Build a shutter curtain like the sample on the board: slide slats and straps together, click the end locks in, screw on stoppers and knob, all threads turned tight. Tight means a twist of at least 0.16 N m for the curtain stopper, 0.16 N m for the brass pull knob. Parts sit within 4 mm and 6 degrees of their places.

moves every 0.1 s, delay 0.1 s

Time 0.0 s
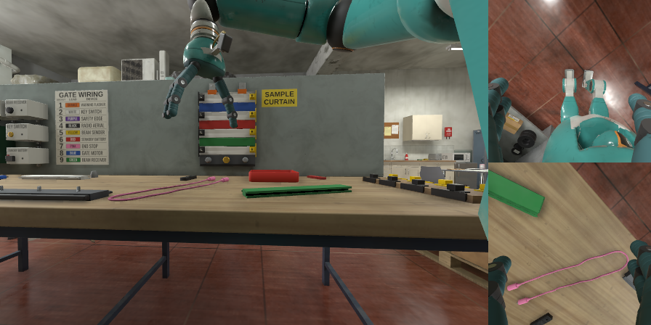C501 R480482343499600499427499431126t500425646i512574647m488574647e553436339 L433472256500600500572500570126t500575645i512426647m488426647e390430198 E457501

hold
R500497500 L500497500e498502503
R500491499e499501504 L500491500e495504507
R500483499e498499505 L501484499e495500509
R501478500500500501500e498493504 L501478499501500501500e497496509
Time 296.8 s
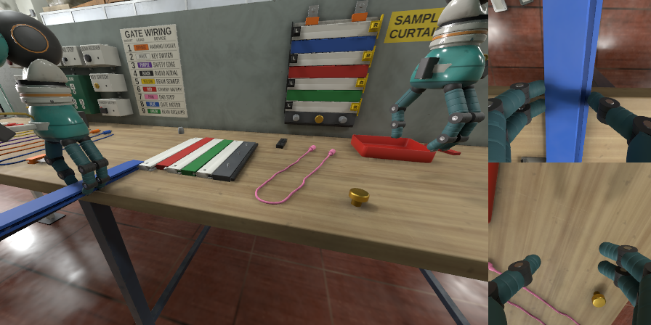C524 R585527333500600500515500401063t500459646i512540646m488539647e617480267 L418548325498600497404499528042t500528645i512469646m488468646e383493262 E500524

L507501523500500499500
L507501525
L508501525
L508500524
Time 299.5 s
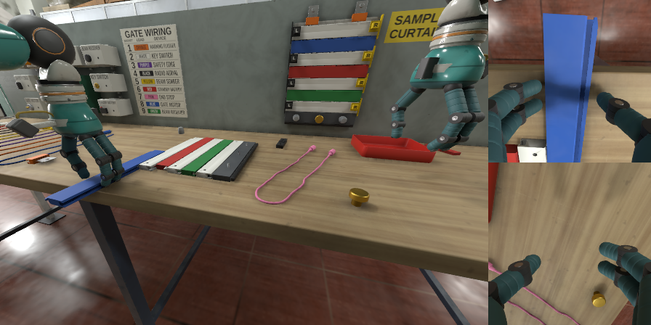C524 R585527333500600500515500401063t500459646i512540646m488539647e617480267 L417548323500600500404500528060t500539645i512462646m488462646e380493258 E500524

L485501452
L486500458
L483500474
L480501490
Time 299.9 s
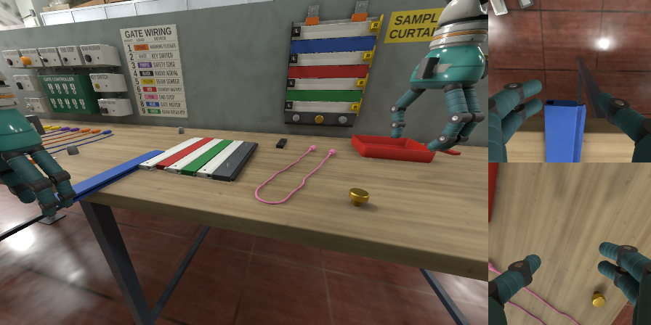C524 R585527333500600500515500401063t500459646i512540646m488539647e617480267 L411548306500600500404500528060t500539645i512462646m488462646e369488243 E500524

L482502504
L487502514
L496500518
L503499520
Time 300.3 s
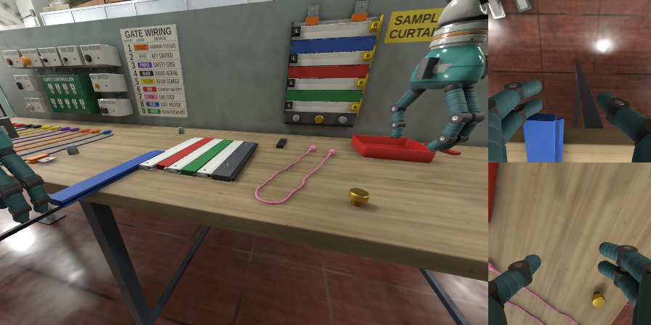C524 R585527333500600500515500401063t500459646i512540646m488539647e617480267 L405549309500600500404500528060t500539645i512462646m488462646e369488244 E500524

L507500524
L509500529
L510499532
L510499532
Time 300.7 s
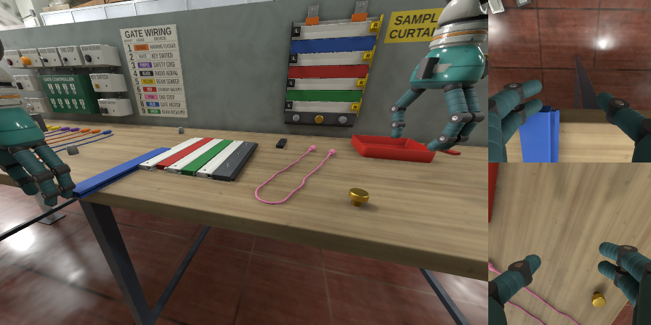C524 R585527333500600500515500401063t500459646i512540646m488539647e617480267 L407549320500600499404500528060t500539645i512462646m488462646e376492254 E500524

L510499532501500500500
L510500532
L510500532
L510500531
